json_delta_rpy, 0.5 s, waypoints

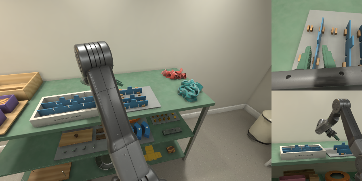R 666 149 121, 37 -66 -66, -87 -49 0, 23. Base. Camera -80 6 595, 82 4 -58, 5 -100 0

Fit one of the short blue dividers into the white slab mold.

{"arm": {"position": {"x": 13.6, "y": -18.2, "z": -10.6}, "rotation": {"roll": -0.3, "pitch": -0.3, "yaw": -13.7}}}
